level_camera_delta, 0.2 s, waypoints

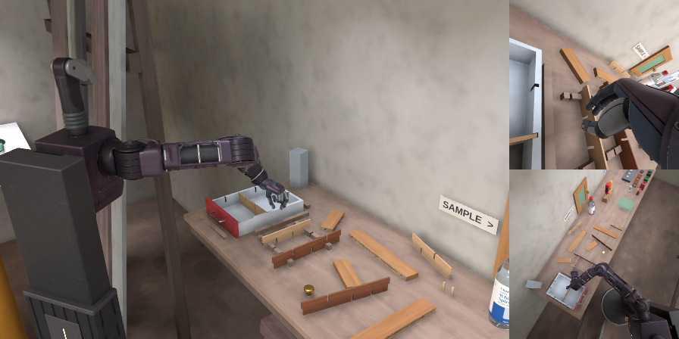R 45 829 1511, 6 99 -9, 98 -7 -16, 16, tips 13 25 104, 20 54 106, 6 54 106, -8 33 55, -18 33 50. Base. Camera 1796, -2 41 91, 100 5 0

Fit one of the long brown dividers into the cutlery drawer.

R520502473505518500501t500500499m500500500r500500500l500500500 B500500500
